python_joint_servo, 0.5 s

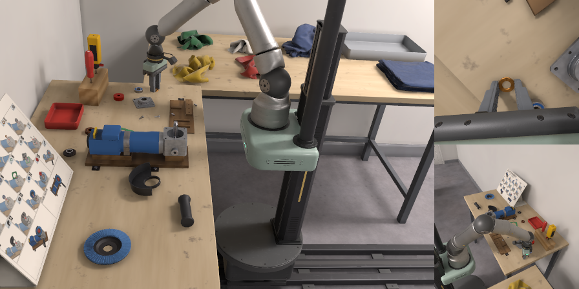R joints 54 34 39 108 -28 48 -151, 485 -199 12, 0 0 -100, 50 87 0, 26. Torso joints 453. Camera 419 1464 847, -11 -83 -55, -99 7 8
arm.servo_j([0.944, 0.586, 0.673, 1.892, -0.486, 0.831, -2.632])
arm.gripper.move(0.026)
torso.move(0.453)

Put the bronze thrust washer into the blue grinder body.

arm.servo_j([0.930, 0.490, 0.726, 1.947, -0.427, 0.860, -2.595])
arm.gripper.move(0.000)
